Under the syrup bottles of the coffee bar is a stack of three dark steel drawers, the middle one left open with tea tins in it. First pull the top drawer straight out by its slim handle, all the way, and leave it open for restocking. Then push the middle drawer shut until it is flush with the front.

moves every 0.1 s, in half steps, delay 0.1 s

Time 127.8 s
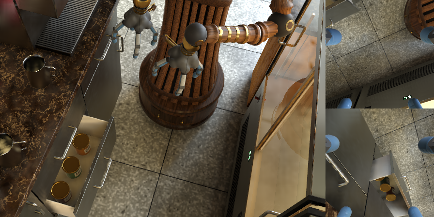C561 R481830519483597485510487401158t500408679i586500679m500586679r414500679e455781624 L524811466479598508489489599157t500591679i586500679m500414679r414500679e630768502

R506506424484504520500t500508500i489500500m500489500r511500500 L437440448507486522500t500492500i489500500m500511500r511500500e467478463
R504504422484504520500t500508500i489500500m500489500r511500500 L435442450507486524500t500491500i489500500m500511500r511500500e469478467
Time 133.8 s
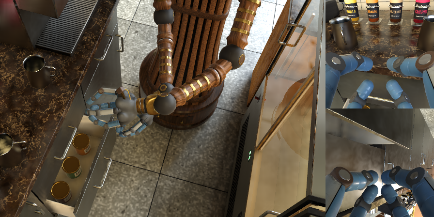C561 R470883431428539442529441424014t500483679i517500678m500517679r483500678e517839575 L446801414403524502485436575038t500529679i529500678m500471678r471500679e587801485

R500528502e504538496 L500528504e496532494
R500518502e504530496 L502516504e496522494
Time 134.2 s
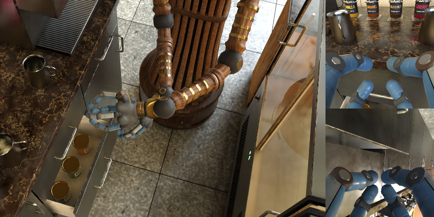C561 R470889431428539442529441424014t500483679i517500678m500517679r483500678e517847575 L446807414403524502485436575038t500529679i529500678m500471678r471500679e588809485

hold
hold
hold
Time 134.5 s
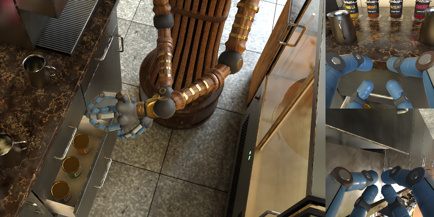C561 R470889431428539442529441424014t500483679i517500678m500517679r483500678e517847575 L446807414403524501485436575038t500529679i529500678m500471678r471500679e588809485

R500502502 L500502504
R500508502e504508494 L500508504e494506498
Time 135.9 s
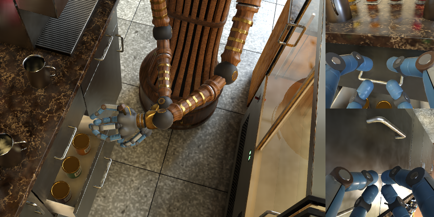C561 R470913431428539442529441424014t500483679i517500678m500517679r483500678e517869575 L446831414403524502485436575038t500529679i529500678m500471678r471500679e587831485

R500538502e504538494 L500538502e494536498
R500538502e504538494 L500540504e496536498
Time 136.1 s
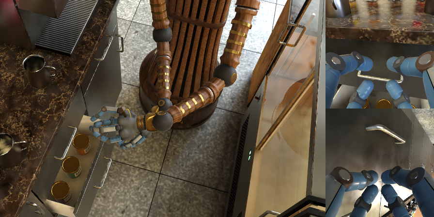C561 R470919431428539442529441424014t500483679i517500678m500517679r483500678e517875575 L446837414403524502485436575038t500529679i529500678m500471678r471500679e587838485

R500538502e504538494 L502538504e496536498
R500536502e502538496 L502534502e496534498
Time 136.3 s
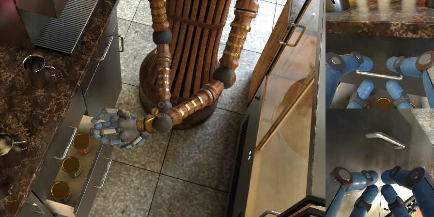C561 R470922431428539442529441424014t500483679i517500678m500517679r483500678e517877575 L446840414403524502485436575038t500529679i529500678m500471678r471500679e587840485

R502536502e502538494 L500536502e494534498
R500536502e504538494 L500536502e494534496
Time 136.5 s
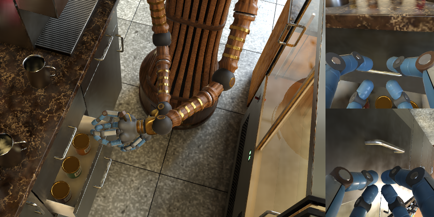C561 R470927431428539442529441424014t500483679i517500678m500517679r483500678e517884575 L446846414403524502485436575038t500529679i529500678m500471678r471500679e587846485

R500536500e504538494 L500536502e496536498
R500540500e502538494 L502538502e496536498
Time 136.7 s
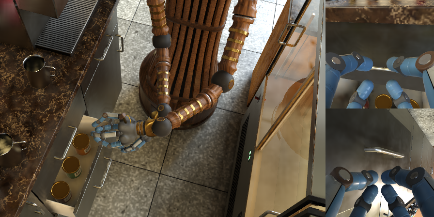C561 R470932431428539442529441424014t500483679i517500678m500517679r483500678e517888575 L446850414403524501485436575038t500529679i529500678m500471678r471500679e587851485

R500538502e502538496 L500538504e496536498
R500538502e504538496 L500538502e496536498
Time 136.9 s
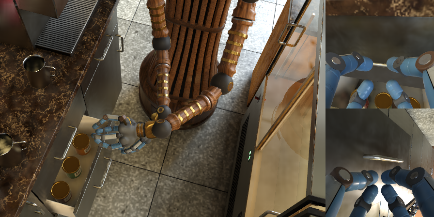C561 R470935431428539442529441424014t500483679i517500678m500517679r483500678e517890575 L446853414403524502485436575038t500529679i529500678m500471678r471500679e587853485

R500538502e504538496 L500538502e496536498
R500538502e502538496 L502538502e496536498
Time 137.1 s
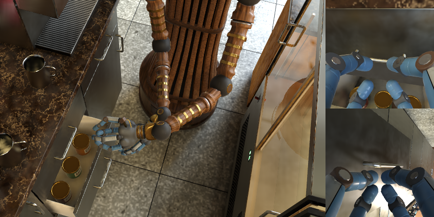C561 R470941431428539442529441424014t500483679i517500678m500517679r483500678e517897575 L446859414403524502485436575038t500529679i529500678m500471678r471500679e587860485

R500536502e502538496 L502536502e496536498
R500532502e502538496 L500532502e496534496
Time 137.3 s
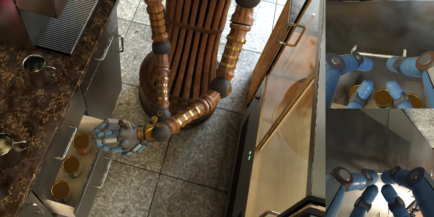C561 R470944431428539442529441424014t500483679i517500678m500517679r483500678e517899575 L446862414403524502485436575038t500529679i529500678m500471678r471500679e587862485

R502524502e504538498 L500524504e496532494
R500516502e504526498 L500514502e496520496
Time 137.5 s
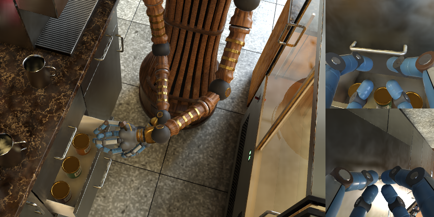C561 R470948431428539442529441424014t500483679i517500678m500517679r483500678e517904575 L446866414403524502485436575038t500529679i529500678m500471678r471500679e587866485

R500506500e502510496 L502506502
Re502498494
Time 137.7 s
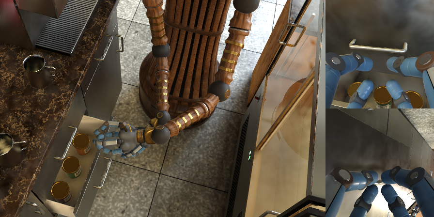C561 R470949431428539442529441424014t500483679i517500678m500517679r483500678e517908575 L446867414403524501485436575038t500529679i529500678m500471678r471500679e587869485

hold
hold
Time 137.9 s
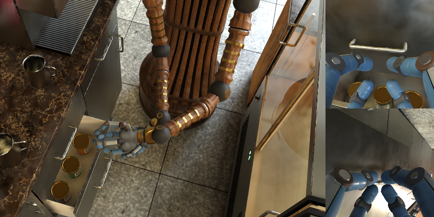C561 R470949431428539442529441424014t500483679i517500678m500517679r483500678e517907575 L446867414403524501485436575038t500529679i529500678m500471678r471500679e587869485

hold
L476504499
L448510497
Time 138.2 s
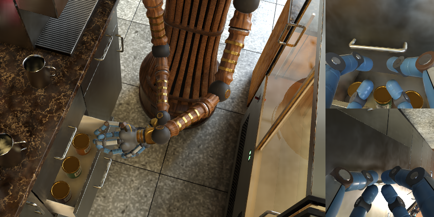C561 R470949431428539442529441424014t500483679i517500678m500517679r483500678e517907575 L446867414403524501485436575038t500529679i529500678m500471678r471500679e587869485

R500498502 L424516494
L412518490
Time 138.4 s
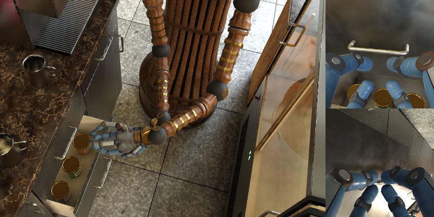C561 R470949431428539442529441424014t500483679i517500678m500517679r483500678e517907575 L438869413403524502486435575038t500529679i529500678m500471678r471500679e578864484

L410518492
L416518494
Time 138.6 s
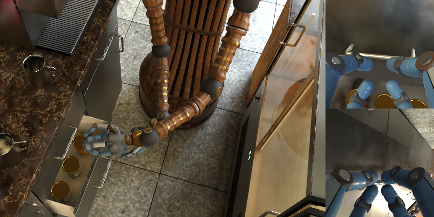C561 R470949431428539442529441424014t500483679i517500678m500517679r483500678e517907575 L431871412403524502486435575038t500529679i529500678m500471678r471500679e573861484

L428516498
L440514501
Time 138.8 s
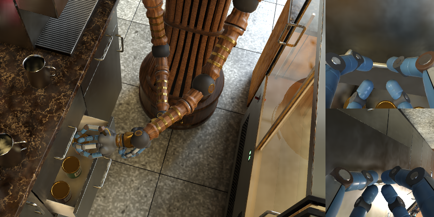C561 R470949431428539442529441424014t500483679i517500678m500517679r483500678e517907575 L419873411403524503486435575038t500529679i529500678m500471678r471500679e558849485

L458510501
L474504503
